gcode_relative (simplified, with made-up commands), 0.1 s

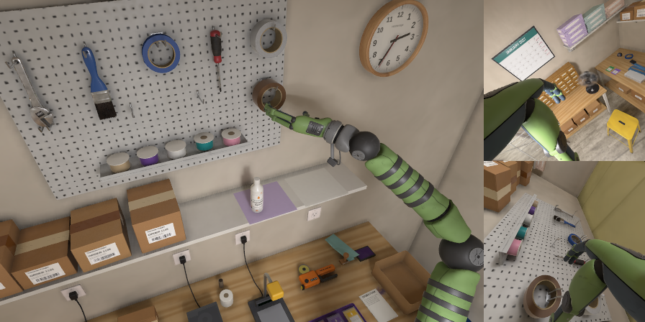R 174 -867 426, 14 -99 -3, 93 12 35, 118, tips 15 -27 141, 23 110 144, 6 111 144. L 610 235 329, 0 0 -100, -100 0 0, 118, tips 15 27 141, 23 -110 144, 6 -110 144. Camera 478 -71 876, -15 -78 -60, -98 22 -3

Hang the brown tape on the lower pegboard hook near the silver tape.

T1 G91 G1 X-0.5 Y4.0 Z0.3
